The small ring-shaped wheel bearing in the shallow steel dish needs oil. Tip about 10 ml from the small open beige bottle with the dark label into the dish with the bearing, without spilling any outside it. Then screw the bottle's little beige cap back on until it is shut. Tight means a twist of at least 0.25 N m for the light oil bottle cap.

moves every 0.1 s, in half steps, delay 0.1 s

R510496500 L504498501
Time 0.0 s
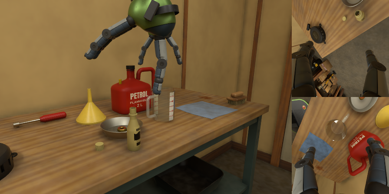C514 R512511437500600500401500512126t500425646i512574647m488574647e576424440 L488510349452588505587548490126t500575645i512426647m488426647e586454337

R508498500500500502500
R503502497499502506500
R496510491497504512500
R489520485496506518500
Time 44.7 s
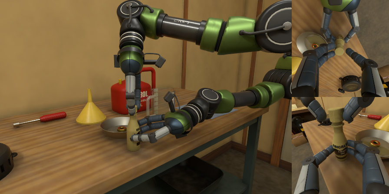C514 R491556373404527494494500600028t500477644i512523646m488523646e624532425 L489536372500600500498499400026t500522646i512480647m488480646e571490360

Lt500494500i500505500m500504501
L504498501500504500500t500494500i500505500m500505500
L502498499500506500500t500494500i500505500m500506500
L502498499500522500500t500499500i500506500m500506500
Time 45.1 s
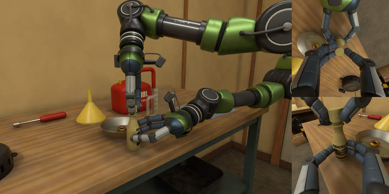C514 R491556373404527494494500600028t500477644i512523646m488523646e624532425 L490536372500600500497500400017t500517646i512483647m488483647e571491360

L502498499500542500500t500495498i500504499m500504499
L502500500500570500500t500486493i500510495m500510495
L502500500500588500500t500477488i500515492m500516492
L500498500500602500500t500476488i500517492m500518492
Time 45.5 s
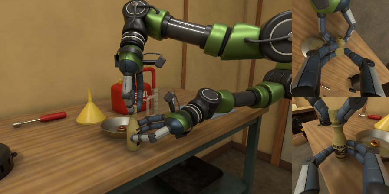C514 R491556373404527494494500600028t500478644i512523646m488523646e624532425 L489537372500600500471500404013t500515645i512486646m488485647e573495359

L500498500500606500500t500478489
L500496500500606502500
L502496500500606502500m500519492
L502496500500606502500t500479490
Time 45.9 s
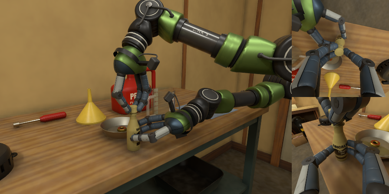C514 R491556373404527494494500600028t500478644i512523646m488523646e624532425 L489537372501600500423500437012t500514644i512486646m488485647e580505356

L502498500500604502500
L500498500500594502500
L502498500500578502500
L502496500500550500500
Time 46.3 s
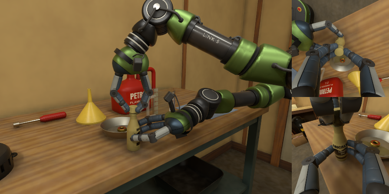C514 R491556373404527494494500600028t500478644i512523646m488523646e624532425 L489537373500600499401500488012t500514644i512486646m488485647e584511351

hold
hold
hold
hold
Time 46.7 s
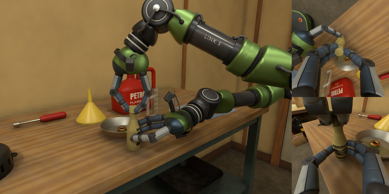C514 R491556373404527494494500600028t500478644i512523646m488523646e624532425 L489537373500600499400500504012t500514644i512486646m488485647e584512350

Lt500484493i500512495m500514494
L502496499500494500500t500494498i500504498m500505498
L502496499500474500500t500501500i500499500m500499500
L502498499500446500500t500502500i500498500m500498500
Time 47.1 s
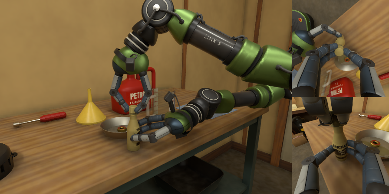C514 R491556373404527494494500600028t500477644i512523646m488523646e624532425 L489537373500600499400500503013t500515645i512485646m488484647e584512350

L504498501500414502500t500503500i500497500m500497500
L504498501500390502500t500503500i500496500m500497500
L502498500500376502500t500503500m500497500
L502498499500368502500
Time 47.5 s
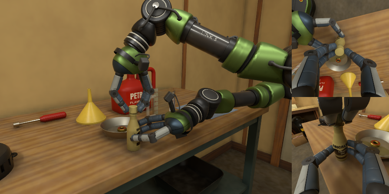C514 R491556373404527494494500600028t500478644i512523646m488523646e624532425 L489537372500600500406500465019t500518645i512483646m488481647e583510353

L502498499500366502500
L502498499498368501500t500501500i500499500
L502496499498384500500t500502500
L502496499498404500500i500499500
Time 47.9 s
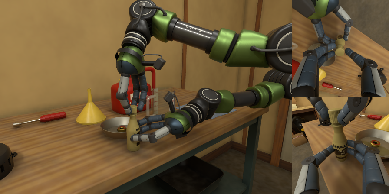C514 R491556373404527494494500600028t500478644i512523646m488523646e624532425 L489537372500600500464500407024t500520645i512480646m488479647e577500358

L502496499498438500500
hold
hold
L504498499
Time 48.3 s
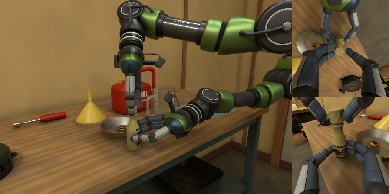C514 R491556373404527494494500600028t500478644i512523646m488523646e624532425 L489537372500600499498499400026t500522645i512480646m488479647e571490360

hold
hold
hold
Lt500496500i500504500m500506499
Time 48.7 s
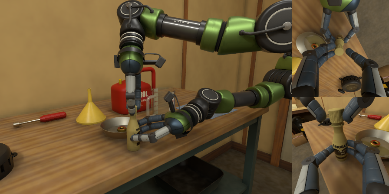C514 R491556373404527494494500600028t500478644i512523646m488523646e624532425 L490537372500600499498499400026t500522645i512480646m488479647e571490360

L502498500500502500500
Li500504500
L502498500500506500500t500496500i500504500m500500501
L502498500500522500500t500496500i500504500m500499500
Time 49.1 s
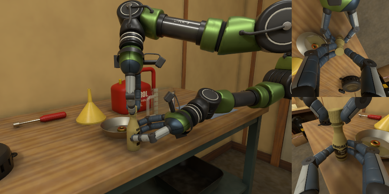C514 R491556373404527494494500600028t500477644i512523646m488523646e624532425 L489537372500600499497499400018t500518645i512483646m488483646e571490360

L502498500500542500500t500496500i500499500
L502500500502566500500t500497499i500504499m500505499
L502500500500582500500t500489495i500511496m500511496
L502500500500594500500t500482491i500517493m500517494
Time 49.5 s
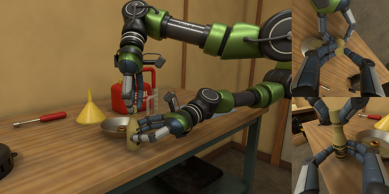C514 R491556373404527494494500600028t500478644i512523646m488523646e624532425 L489537372500600500473500404015t500516645i512484647m488483647e573495359

L502498500500596502500t500486493i500512495m500512495
L502498500500588502500t500486494m500513496
L502498499500572502500
L502498499500546502500
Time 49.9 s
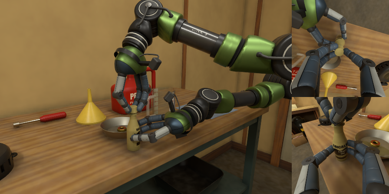C514 R491556373404527494494500600028t500478644i512523646m488523646e624532425 L489537372500600500428500430012t500515644i512486646m488484646e579505356

L500498500500524500500
hold
L502498500500502500500
hold
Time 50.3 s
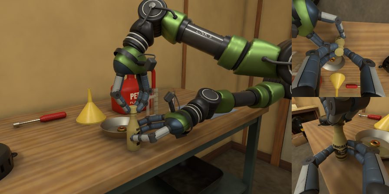C514 R491556373404527494494500600028t500478644i512523646m488523646e624532425 L489537372500600499419500442012t500515644i512486646m488484646e581507355

hold
hold
L502498500500514500500
L502498500500530500500
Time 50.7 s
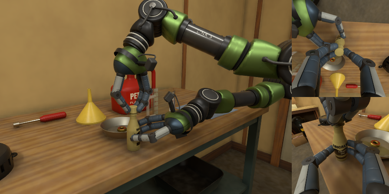C514 R491556373404527494494500600028t500478644i512523646m488523646e624532425 L489537372500600500419500442012t500515644i512486646m488484646e581508355

L502498500500540500500
L502498500500544500500
L502498500500546500500
L500498500500546502500
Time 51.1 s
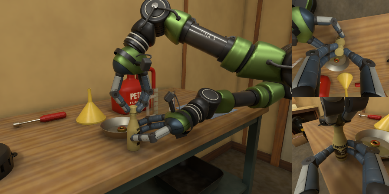C514 R491556373404527494494500600028t500478644i512523646m488523646e624532425 L489537373500600500409500458012t500515644i512486646m488484646e582509353

L500498500500546502500
L502498500500546500500
L502498500500546500500
L502498500500544500500
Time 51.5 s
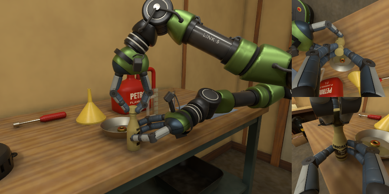C514 R491556373404527494494500600028t500478644i512523646m488523646e624532425 L489537373500600499401500486012t500515644i512486646m488484647e584512351

L502498500502530500500
hold
L502498500500506502500
L502498500500502502500
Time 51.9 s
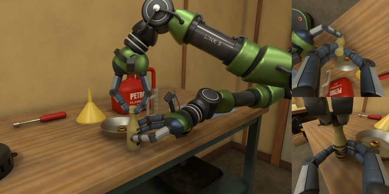C514 R491556373404527494494500600028t500478644i512523646m488523646e624532425 L489537373500600500400500502012t500515644i512486646m488484647e584512350

hold
hold
Lt500493497i500505498m500507497
L502498500500494500500t500499500i500501500m500501500
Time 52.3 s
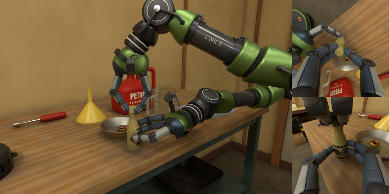C514 R491556373404527494494500600028t500478644i512523646m488523646e624532425 L489537373500600500400500503012t500515644i512486646m488484647e584513349

L502498500500476500500t500502500i500499500m500498500
L502498500500452500500t500502500i500497500m500497500
L504498499500424500500t500503500i500496500m500496500
L504498499500402500500
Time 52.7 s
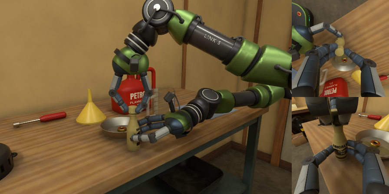C514 R491556373404527494494500600028t500478644i512523646m488523646e624532425 L489537372500600500401500487017t500517645i512484646m488482647e584512350

L502498499500388500500
L502498500500386502500
L500496500498396501500t500501500i500498500
L502496499498414501500t500502500
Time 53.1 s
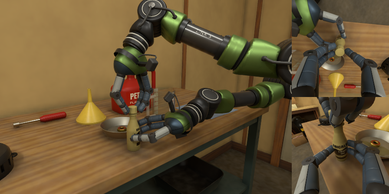C514 R491556373404527494494500600028t500478644i512523646m488523646e624532425 L489537372500600500426500433022t500519645i512482646m488480647e581507355

L502496499498444500500
hold
L502498500t500501501
hold
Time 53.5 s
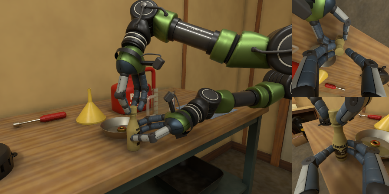C514 R491556373404527494494500600028t500478644i512523646m488523646e624532425 L489537372500600500451500413024t500521645i512480646m488479647e577501358

hold
Li500499500
hold
Lt500495500i500503501m500505500
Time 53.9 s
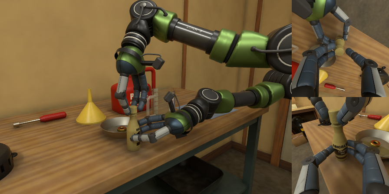C514 R491556373404527494494500600028t500478644i512523646m488523646e624532425 L489537372500600499451500413025t500522646i512480646m488479647e577501358

Lt500494500
L502498500500502500500t500494500i500505500m500505500
Lt500494500i500506500m500506500
L502498500500506500500t500499500i500506500m500501500
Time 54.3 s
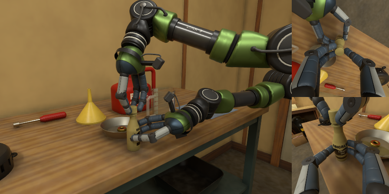C514 R491556373404527494494500600028t500478644i512523646m488523646e624532425 L489537372500600499450500413017t500517646i512483647m488483647e577501358

L502500500500520500500t500498499i500501499m500502499
L502500500500536500500t500489495i500507497m500508497
L502500499500548502500t500481491i500512494m500514494
L502498500500552502500
